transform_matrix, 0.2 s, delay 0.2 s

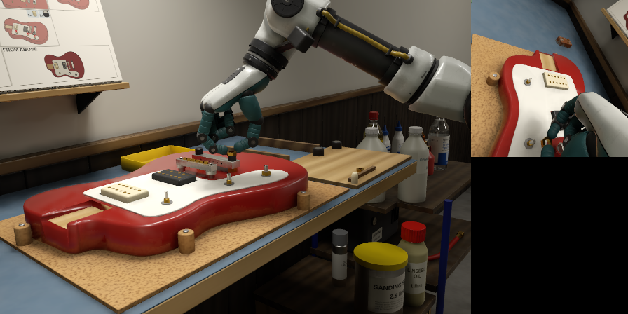R 552 -269 96, 0 -1 -100, 87 49 -1, 3, tips 18 34 106, 18 58 108, 7 45 63, -10 43 56, -22 42 51. Base. Camera 343 369 258, 29 -93 -24, -96 -29 -4
matrix: -0.491 0.871 -0.005 0.552 0.871 0.491 -0.007 -0.269 -0.004 -0.008 -1.000 0.096; gripper: 0.003; thumb: 0.018 0.034 0.106; index: 0.018 0.058 0.108; middle: 0.007 0.045 0.063; ring: -0.010 0.043 0.056; little: -0.022 0.042 0.051
base: 0.000 0.000 0.000

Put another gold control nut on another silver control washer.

matrix: -0.501 0.865 0.001 0.555 0.865 0.501 0.000 -0.259 0.000 0.001 -1.000 0.082; gripper: 0.000; thumb: 0.018 0.040 0.103; index: 0.020 0.052 0.105; ring: -0.010 0.042 0.056; little: -0.021 0.042 0.051
